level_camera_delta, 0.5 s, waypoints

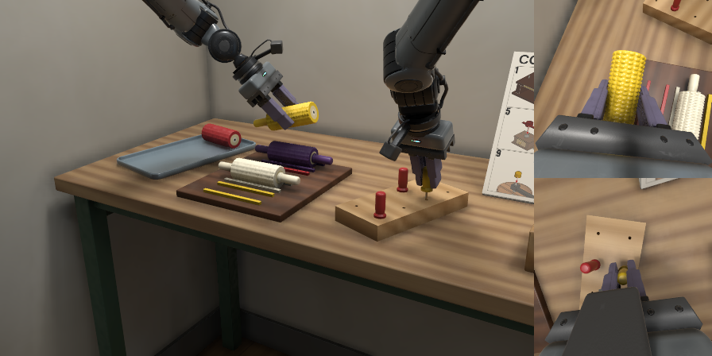R 284 386 1002, 25 91 32, 80 0 -61, 16. L 42 326 1252, 66 74 -9, -42 27 -87, 46. Base. Camera 459, -1 35 94, 100 3 0

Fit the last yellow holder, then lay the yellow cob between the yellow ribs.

R489438517507500511484 L500499500500500500490 B500500500
